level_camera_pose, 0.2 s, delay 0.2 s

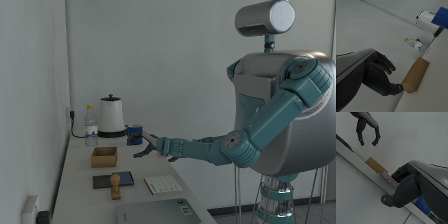R -8 463 1497, -76 62 -18, -60 -78 -14, 38, tips 15 21 124, 21 74 125, 4 75 125. L -141 370 1296, -76 58 28, 40 76 -50, 40, tips 15 -20 125, 21 -74 125, 4 -74 125. Camera 454, 0 16 99, 100 0 0
R498616624424562482440422486038t500500500i500500500m500500500 L465592574424558528540576450040t500500500i500500500m500500500

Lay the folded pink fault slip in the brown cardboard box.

R497615624422560482441420486026t500506500i500492500m500492500 Li500499499
